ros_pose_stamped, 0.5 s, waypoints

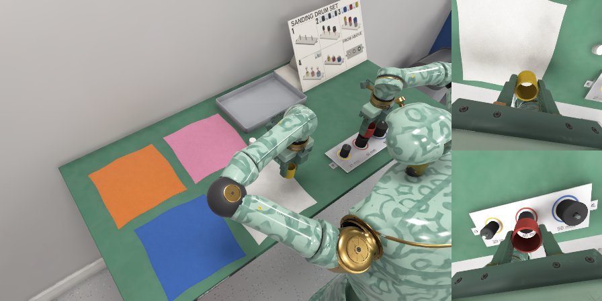R 419 -219 96, 0 0 -100, 0 -100 0, 45. L 432 146 121, -1 0 -100, 0 -100 0, 36. Base. Camera 27 675 958, 53 -38 -76, -58 -82 0
right_pose: {position: {x: 0.4188, y: -0.2193, z: 0.0964}, orientation: {x: 1.000, y: -0.001, z: 0.000, w: 0.000}}
right_gripper: {position: 0.0450}
left_pose: {position: {x: 0.4315, y: 0.1465, z: 0.1215}, orientation: {x: 1.000, y: 0.001, z: -0.004, w: 0.001}}
left_gripper: {position: 0.0360}
base: {forward: 0.0000, left: 0.0000, turn_left: 0.000}

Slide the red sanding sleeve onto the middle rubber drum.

right_pose: {position: {x: 0.4194, y: -0.2186, z: 0.0793}, orientation: {x: 1.000, y: -0.001, z: 0.000, w: 0.003}}
right_gripper: {position: 0.0409}
left_pose: {position: {x: 0.4316, y: 0.1464, z: 0.1214}, orientation: {x: 1.000, y: 0.001, z: -0.004, w: 0.001}}
left_gripper: {position: 0.0319}
base: {forward: 0.0000, left: -0.0004, turn_left: 0.000}
